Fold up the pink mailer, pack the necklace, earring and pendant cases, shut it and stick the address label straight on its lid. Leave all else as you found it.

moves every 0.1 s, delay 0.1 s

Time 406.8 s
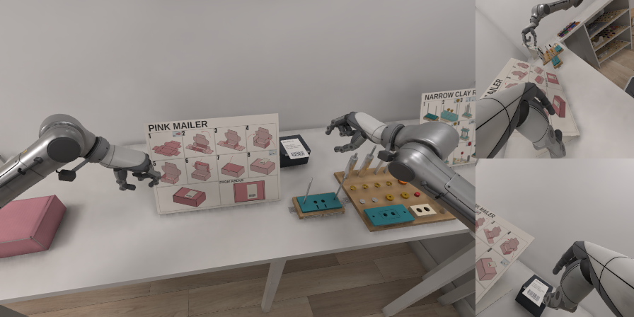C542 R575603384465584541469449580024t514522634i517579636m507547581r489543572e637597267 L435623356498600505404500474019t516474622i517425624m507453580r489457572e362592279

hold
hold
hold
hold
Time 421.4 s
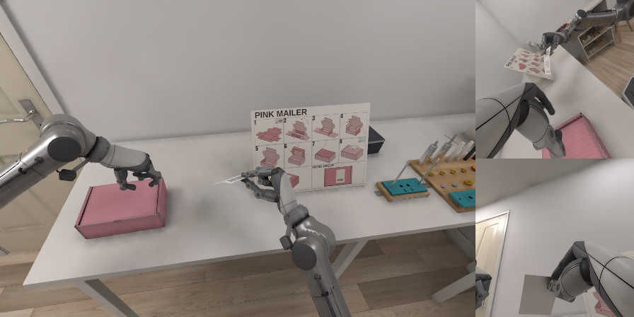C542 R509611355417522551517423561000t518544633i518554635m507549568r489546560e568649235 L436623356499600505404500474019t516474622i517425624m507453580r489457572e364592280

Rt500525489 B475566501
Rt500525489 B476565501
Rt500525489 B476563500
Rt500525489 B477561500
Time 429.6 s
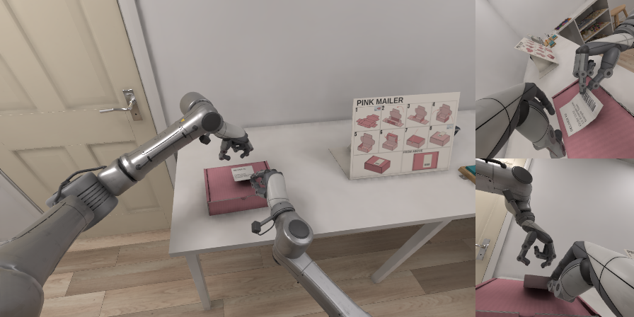C542 R516634374456554572519428566000t517543633i519553635m507549568r489546560e584643253 L501629394498600505404499474019t516474622i517425624m507453580r489457572e419599325

Rt498524490
Rt498524490
Rt498524490
Rt498524490
Rt498524489
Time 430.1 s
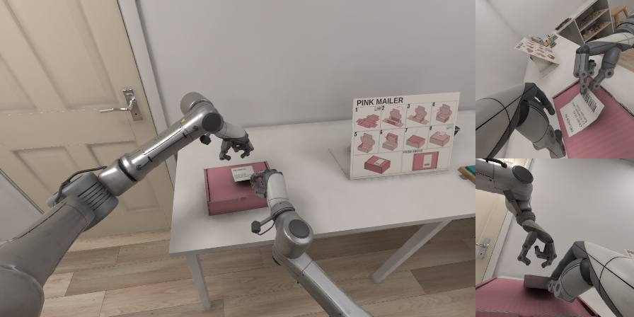C542 R516634373456554572519428566000t517543633i519553635m507549568r489546560e585643253 L502629394498600505404500474019t516474622i517425624m507453580r489457572e419600325

Rt498524489
R500499498t498524489
Rt498524489
Rt498524489i507466478
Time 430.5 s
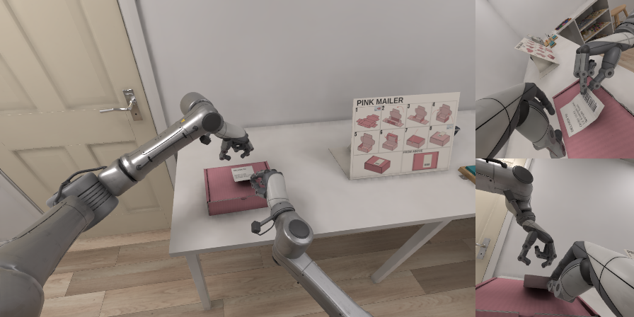C542 R516634373456554572519428566000t517543633i519553635m507549568r489546560e585643253 L502629394499600505404500474019t516474622i517425624m507453580r489457572e419600325

R500499499t498524489 L503502498
Rt498524490 L513512498
Rt498524490 L519521498
R500499500t498524490 L512521498
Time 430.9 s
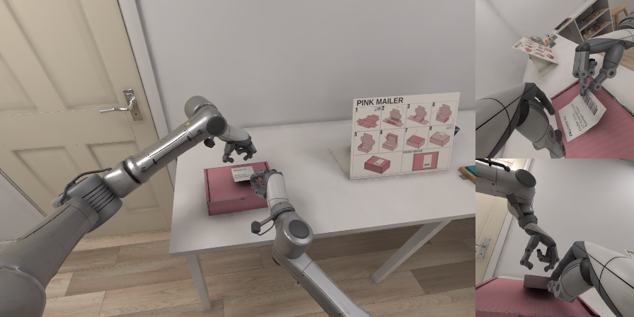C542 R516634373456554572519428566000t517543633i519553635m507549568r489546560e585643253 L506634393498600505404500474019t516474622i517425624m507453580r489457572e423602325

Rt498524489i507466479 L504518497
R499499500t498525489 L500514496
Rt498525489 L500513497
R500499500t498524489 L500513498
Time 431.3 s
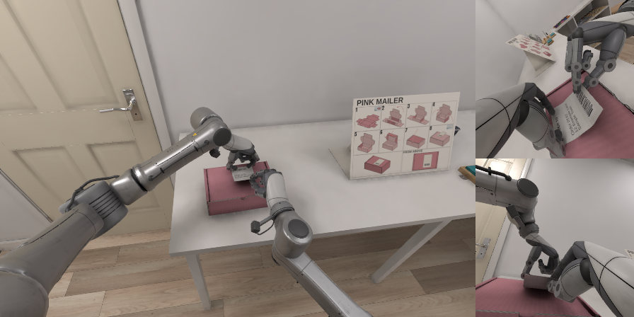C542 R516634374456554572519428566000t517543633i519553635m507549568r489546560e585643253 L507641393499600505403500474019t516474622i517425623m507453580r489457572e424604324

Rt498524489 L499514498
Rt498525489 L499514498i500498502
R501500500t498524489 Lt500497501i500501501r500500499
Rt498524489 Lt500494500i500504500m500500497r500500497
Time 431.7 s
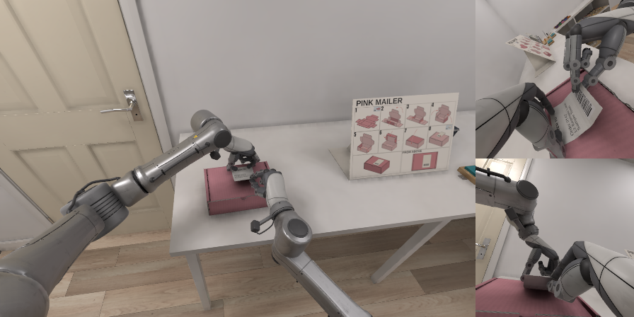C542 R516634375456554572519428566000t517543633i519553635m507549568r489546560e585643255 L508642394499600506404501474019t516475620i518426621m507453580r489457571e424605324

Rt498524489 L499510498t501491500i501508500
Rt498524489 L499501498t500489499i501510499m500500496r500500497
Rt498524490 L500493494t500492500i501506500m500500497r500500497
Rt498525490 L504490484t499498501i500500501m500500497r500500497
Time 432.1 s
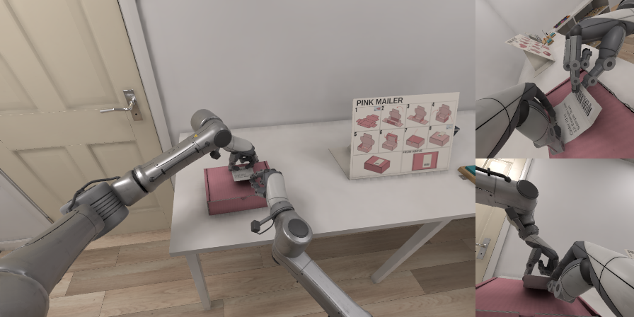C542 R516634374456554572519428567000t517543633i519552635m507549568r489546560e585643254 L507641393499600505404500474007t517466620i519434621m507453576r489457568e424605324

R499498499t498525490 L506493478t499507502i499492503m500500502r500500504
Rt498525489 L504502483t498509502i498491503m500499504
Rt498525489 L502510493m500500505
Rt498525489 L501515499
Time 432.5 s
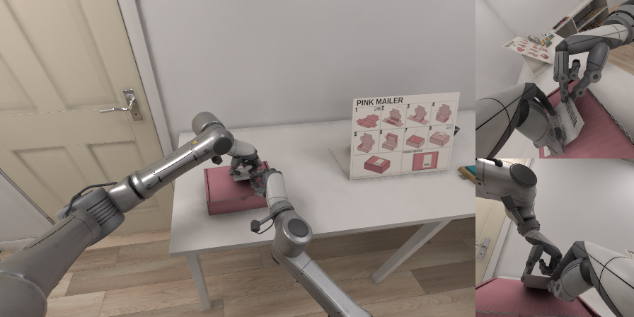C542 R516634374456554572519428566000t517543633i519553635m507549568r489546560e585643254 L509641386499600506404500474015t516471621i518427623m507453578r489457571e422607322

Rt498517494i504477488 L500517499t499503502m500500502
Rt500504499i501494498 L499516499t499503502i499496502
Rt500501500i500501500 Li499495503
Rt500501499 L498515499t499503503
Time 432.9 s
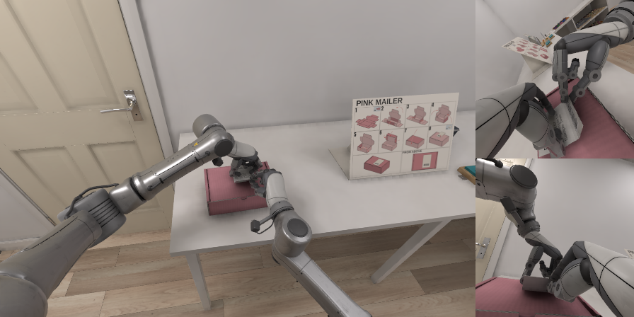C542 R516634375456554572519428566000t517539634i519552634m507549568r489546560e584643255 L510642387499600506404501474016t516473620i518428621m507453580r489457571e423608322

R500498500i500503500 Li498494504
Rt501503498 Lt499503504i498493505
Rt500502498i499505500 Li498492505
Rt500498499i498511501m500498503r500498504 Li498491505
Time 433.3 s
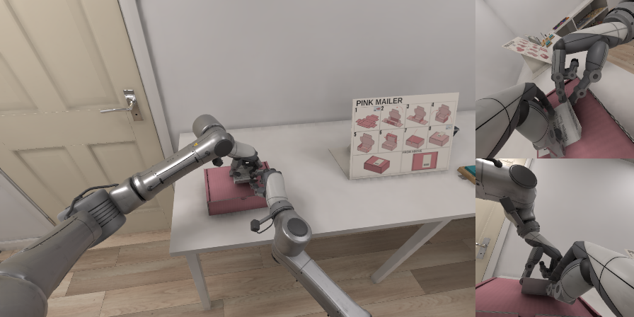C542 R516634375456554572519428566000t516535635i519554634m507549568r489546560e584643255 L510642387499600506404501474016t516473620i518428621m507453580r489457571e423608322

Rt500497499i498511501m500499504r500497507 Lt499504505i498491505
Rt500497499i499509501m500499508r500497507 Lt499505505i498490506
Rm500501505r500499506
Rt500498500m500500503r500500504 Lt499506504i498489505
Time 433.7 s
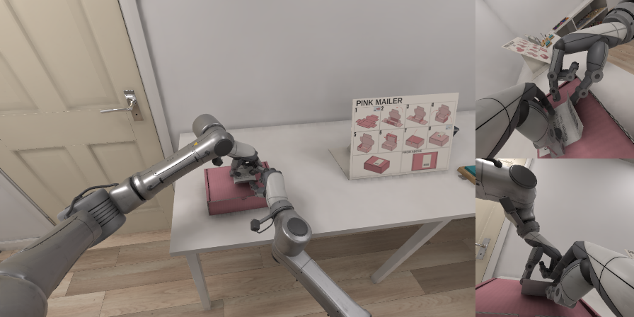C542 R516634376456554572519428566008t516532633i517566635m507547574r489543567e584643255 L510642387499600506403501474015t516472621i518427622m507453580r489457571e423608322

R501500500t500500501m500500502r500501503 Lt499507504i498488505
R501499501t500501501m500500502 Lt498508504
R501498501t500503501i499500500m500500502r500500501 Li497487505
Rm500500502 Lt498509504i497486505
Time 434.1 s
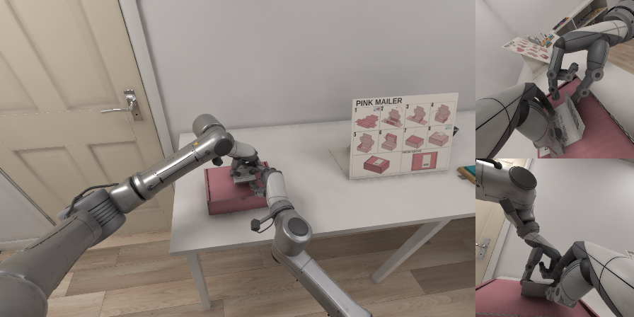C542 R516633375456554572519428566009t516532634i517567635m507547577r489544571e585643256 L510642387499600506403501474015t516472622i518427623m507453580r489457571e423608322

R500499500m500500502
R500498498m500500502 Lt498510504i497485505
R501497496m500500502
R502497495 Li497484505
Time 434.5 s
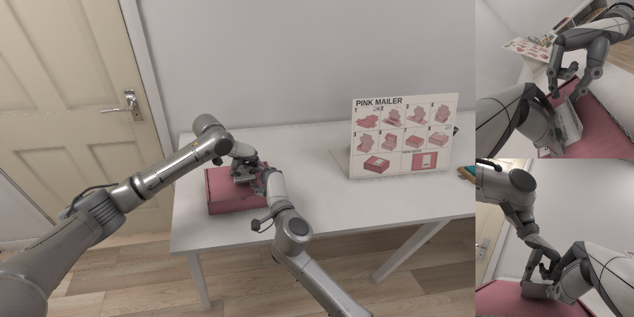C542 R516632375456554572519428566007t516534635i517567636m507547579r489543571e585643256 L510642387499600506403501474015t516472622i518427623m507453580r489457571e423608322

R502497494 Lt498511504i497483505
R502496493
R502495492 Lt498512504i497483505
R502494490e509498498 Li497483505
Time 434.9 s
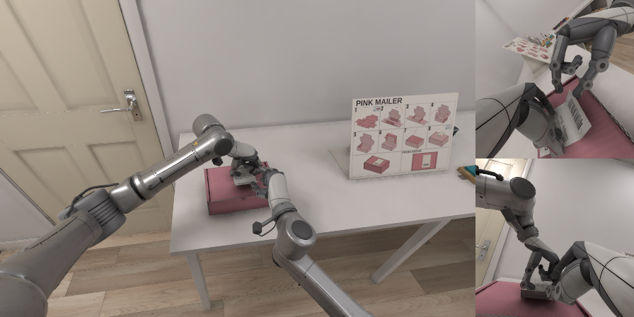C542 R517631371456554572519428566007t516534635i517567636m507547580r489543571e587643254 L510642387499600506403501474016t516472622i517426623m507453580r489457571e423608323

R502493489 Lt498513504i497482505
R502492489
R502493490
R501497494 Lt498513503
